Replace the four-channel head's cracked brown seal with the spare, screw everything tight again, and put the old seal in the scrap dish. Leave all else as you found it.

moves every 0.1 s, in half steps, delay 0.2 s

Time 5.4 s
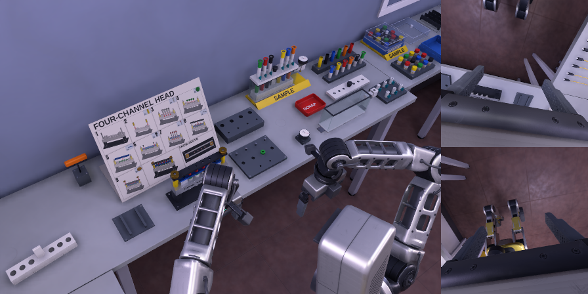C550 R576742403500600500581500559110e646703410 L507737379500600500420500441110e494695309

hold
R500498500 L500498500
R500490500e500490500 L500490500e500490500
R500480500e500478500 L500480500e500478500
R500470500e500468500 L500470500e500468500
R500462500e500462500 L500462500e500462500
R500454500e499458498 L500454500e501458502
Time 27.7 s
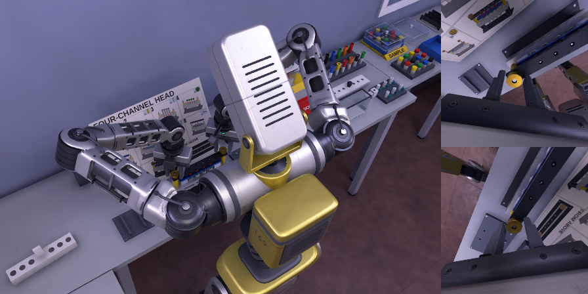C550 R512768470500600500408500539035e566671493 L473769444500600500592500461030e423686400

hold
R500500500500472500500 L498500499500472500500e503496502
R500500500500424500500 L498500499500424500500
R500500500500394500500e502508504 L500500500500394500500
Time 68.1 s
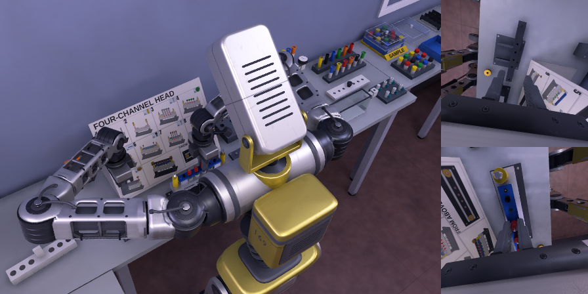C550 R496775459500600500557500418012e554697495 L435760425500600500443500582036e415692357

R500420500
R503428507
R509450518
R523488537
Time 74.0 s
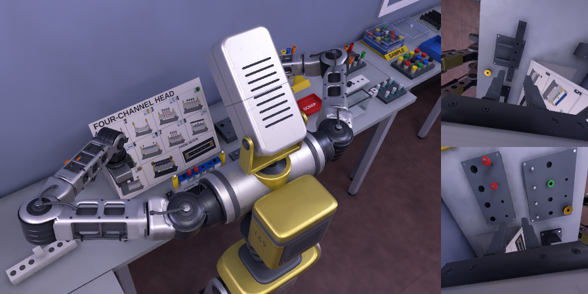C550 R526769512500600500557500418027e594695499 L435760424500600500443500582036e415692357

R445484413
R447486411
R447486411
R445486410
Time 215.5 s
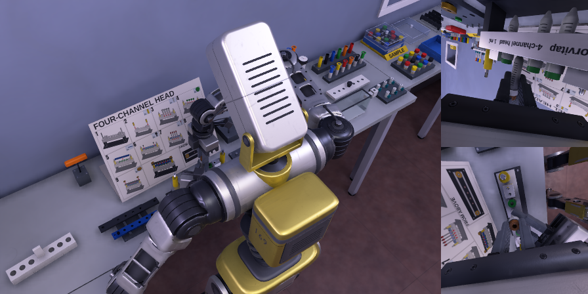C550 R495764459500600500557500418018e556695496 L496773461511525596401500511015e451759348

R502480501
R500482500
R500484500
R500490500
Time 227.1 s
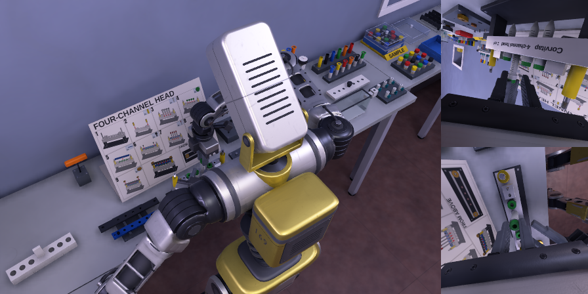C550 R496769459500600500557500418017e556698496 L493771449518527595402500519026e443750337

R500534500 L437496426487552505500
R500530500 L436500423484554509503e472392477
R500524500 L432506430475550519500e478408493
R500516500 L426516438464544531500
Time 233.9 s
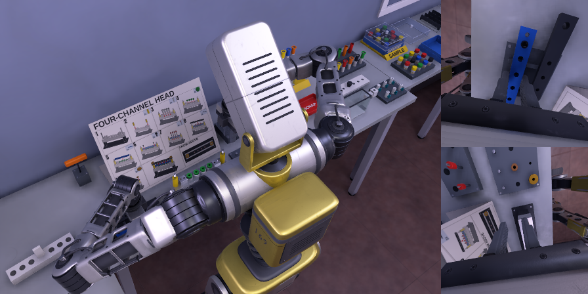C550 R520763483500600500557501418027e589694500 L442799415500600500443500582021e425732346

R576504577e578502478 L500424500
R568504570 L500422500
R559504559 L502422504
R540502541 L512426511
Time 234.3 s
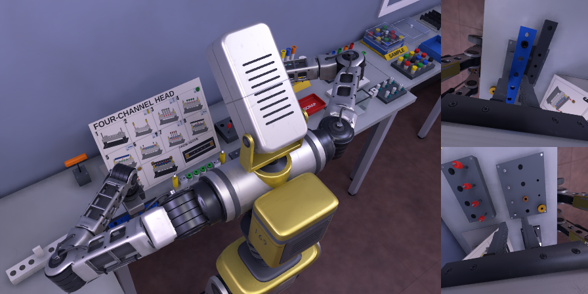C550 R539763502500600500557500418027e611694494 L442781415500600501443500582021e422724345

R524500526 L524430521
R511500512 L544448539e491520574
L562470554e490516597
L573486564e494504609
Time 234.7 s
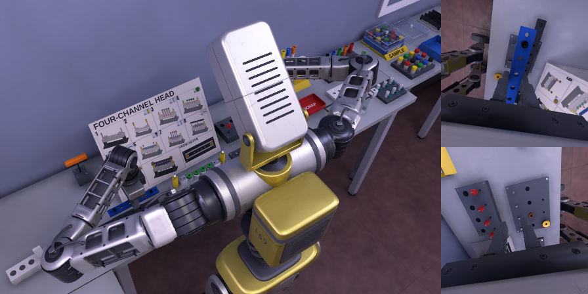C550 R547764510500600500557500418027e616695492 L446765418500600500443500582021e420725355

L576496566e500492611
L578502567e507484611
L580502568e513474610
L580500568e523474609
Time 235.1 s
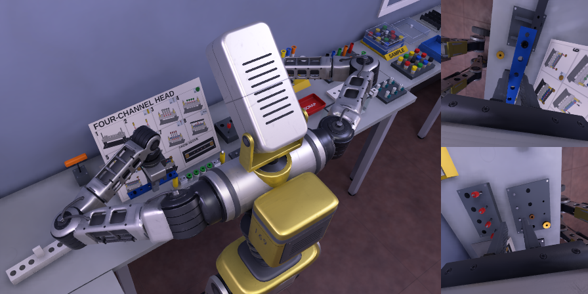C550 R547764510500600501557500418027e616695492 L460763430500600500443500582021e420726374

L578500567e532474603
L576500566e542484596
L571500562
L557502551
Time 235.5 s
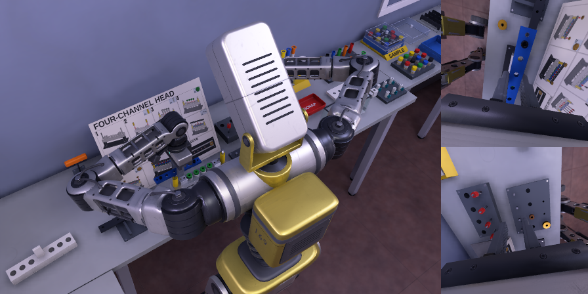C550 R547764510500600500557500418027e616695492 L478763445500600500443500582021e425720398

L543506536
L524522521
L509534508
L502534501
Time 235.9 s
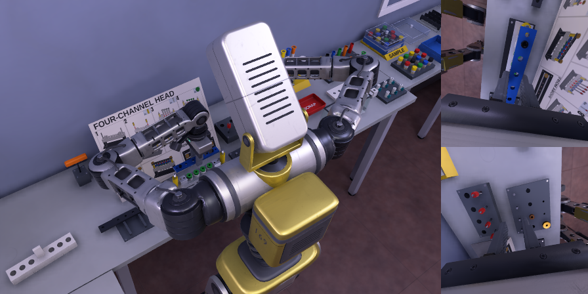C550 R547764510500600501557500418027e616695492 L492764457500600500443500582021e436721413

L500526500
L500514500
hold
hold
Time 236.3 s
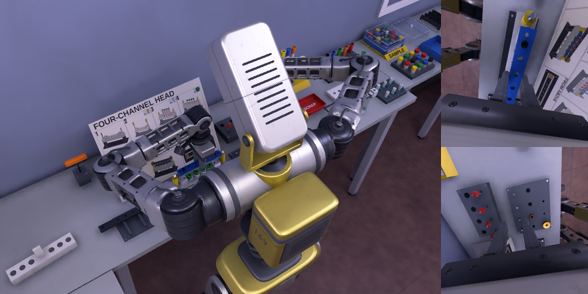C550 R547764510500600500557500418027e616695492 L493771457500600500443500582021e437724412

L498508499
L498516499
L501524498
L501526498
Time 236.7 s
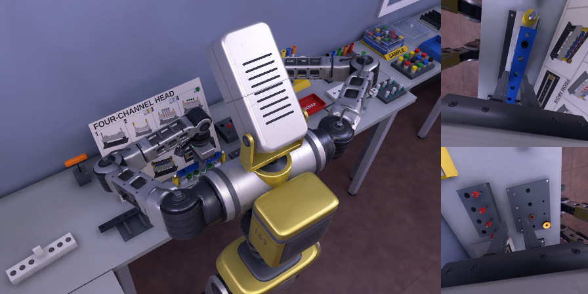C550 R547764510500600500557500418027e616695492 L493773457500600500443500582021e437724412

L500518500
L499510502
L500506500
L500506500
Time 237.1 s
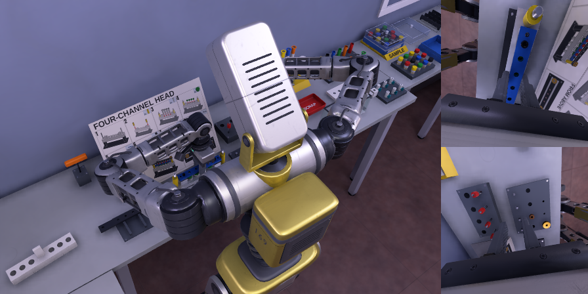C550 R547764510500600500557500418027e616695492 L493777457500600500443500582021e437726411

L500506500
L500504500
L501506498
L501508498
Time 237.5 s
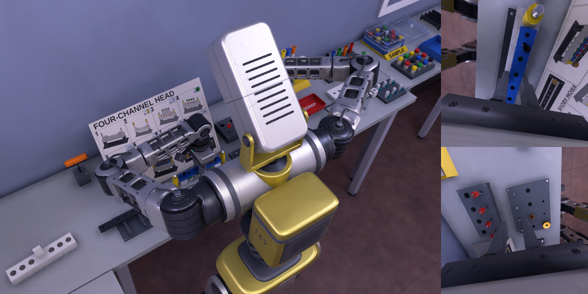C550 R547764510500600501557500418027e616695492 L493778457500600500443500582021e437727411

hold
hold
L500500500
L500496500
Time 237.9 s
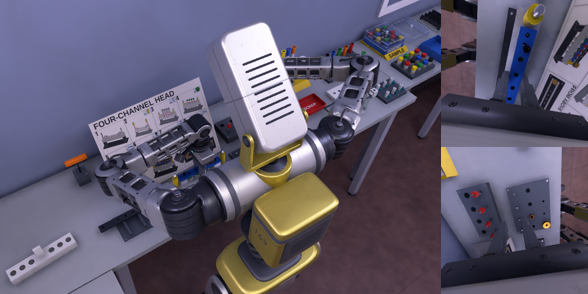C550 R547764510500600501557500418027e616695492 L493779457500600501443500582021e437727411

L502494501
L503496502
hold
L501500503
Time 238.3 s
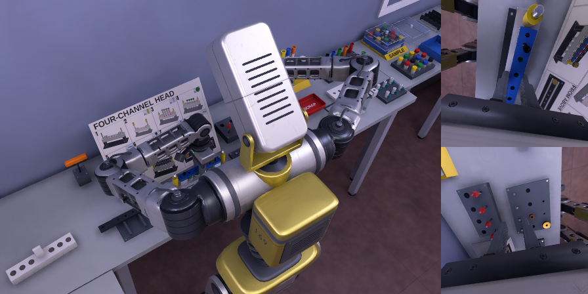C550 R547764510500600500557500418027e616695492 L493778457500600500443500582021e437727411

hold
L499498502
L497498501
hold
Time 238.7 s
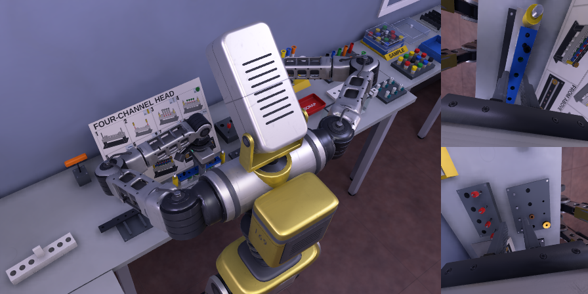C550 R547764510500600501557500418027e616695492 L492778457500600500443500582021e437727411

L498500499
L499500497
hold
L502500497
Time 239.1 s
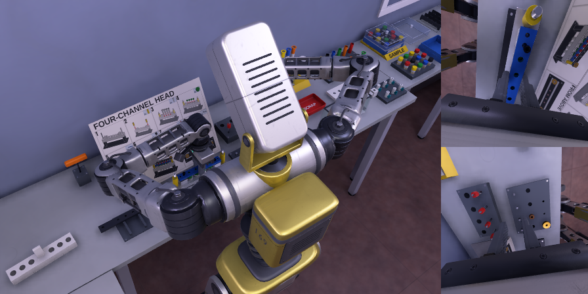C550 R547764510500600500557500418027e616695492 L492778457500600500443500582021e437727411

hold
L503500499
hold
L504500501
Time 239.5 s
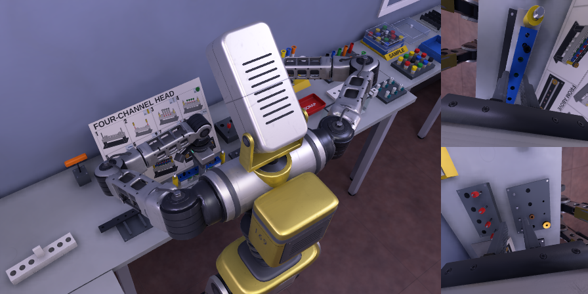C550 R547764510500600500557500418027e616695492 L493778457500600500443500582021e437727411

L503500502
hold
L501500503
L499500502
L500504500
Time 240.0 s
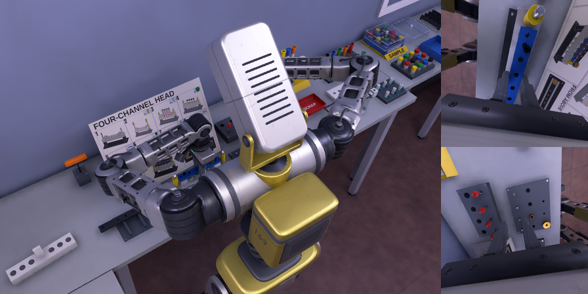C550 R547764510500600500557500418027e616695492 L493778457500600500443500582021e437727411

L500508500
hold
L500506500
hold
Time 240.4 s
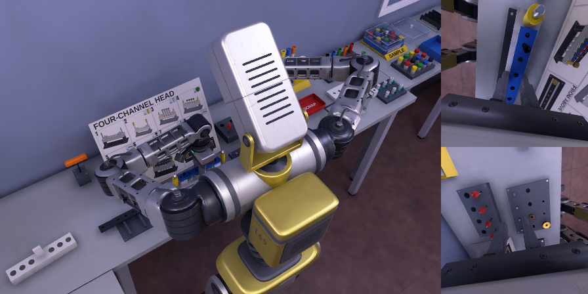C550 R547764510500600501557500418027e616695492 L493778457500600500443500582021e437727411

hold
L500506500499500502513
hold
hold
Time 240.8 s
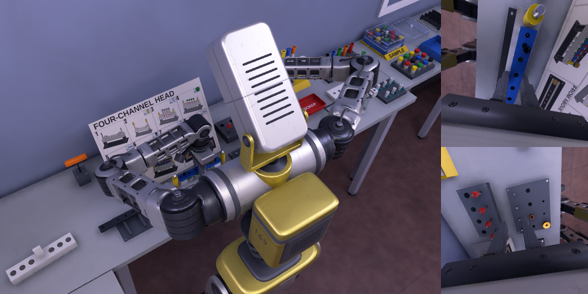C550 R547764510500600501557500418027e616695492 L493779457500600501443500582021e437727410

hold
L500494500
L500482500
L500464500
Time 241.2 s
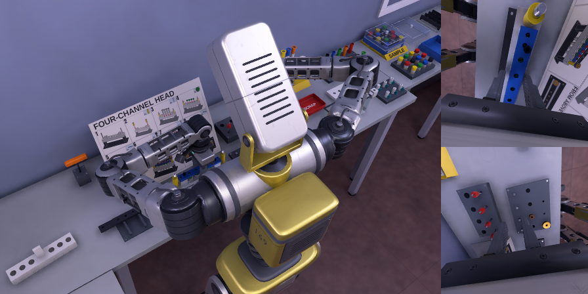C550 R547764510500600500557500418027e616695492 L493779457500600500443500582034e437727411

L500442500
L494430498
L484434494
L465450484
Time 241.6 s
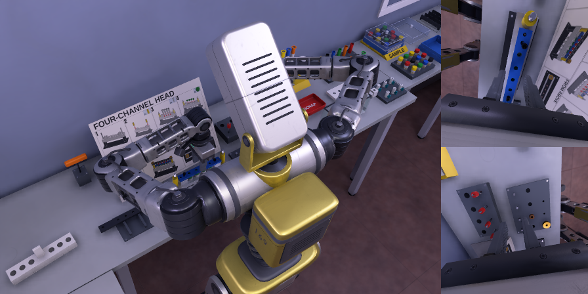C550 R547764510500600500557500418027e616695492 L492767457500600500443500582034e436722412

L440470471
L421488464e446484430
L410494459e447482418
L405496458
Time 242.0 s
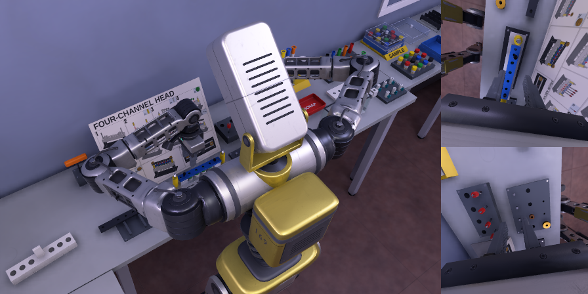C550 R547764510500600500557500418027e616695492 L482760452500600500443500582034e431719407

L405498458
L406498456
L406496456
L405498458
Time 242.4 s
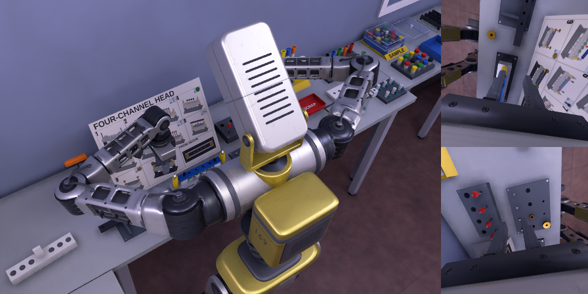C550 R547764510500600500557500418027e616695492 L461759443500600500443500582034e420715388

L403498458
L402496463
L401494475
L400496491
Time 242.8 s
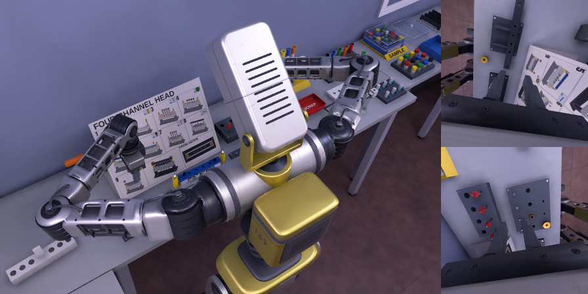C550 R547764510500600500557500418027e616695492 L440758434500600500443500582034e415712369

L398494508
L402492528
L408492547500500500500e497492551
L417492562
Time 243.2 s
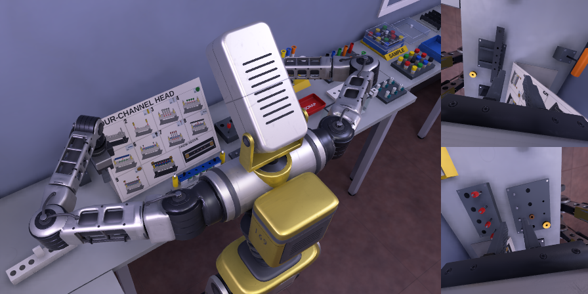C550 R547764510500600501557500418027e616695492 L415757435500600500443500582034e415709363

L425492572
L430494576
L433494575
L443502567
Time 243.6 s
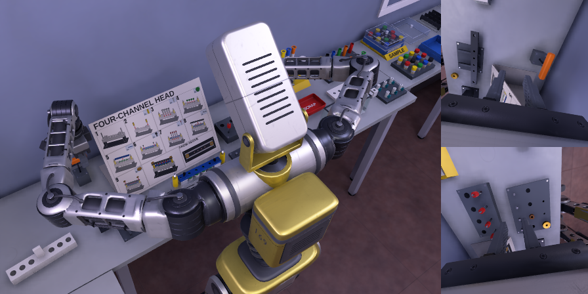C550 R547764510500600501557500418027e616695492 L400755448501600500443501582034e415708375

L456520550
L473540533
L488558518
L497558508
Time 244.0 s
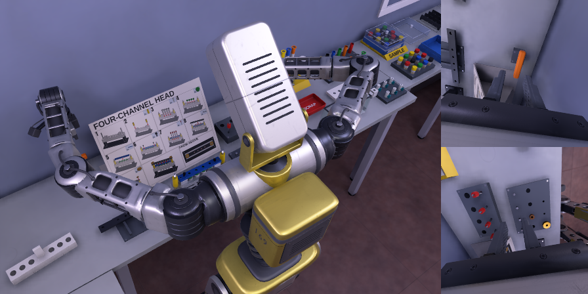C550 R547764510500600501557500418027e616695492 L388759461501600500443501582034e422707397

L501542503
L502522501
L502508501
hold
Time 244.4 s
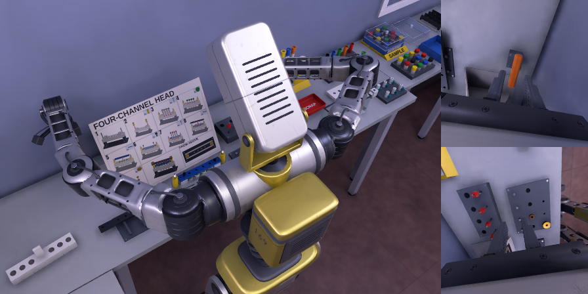C550 R547764510500600500557500418027e616695492 L387769462500600500443500582034e423711399

hold
L499510502
L497524501
L499542502
L499554502
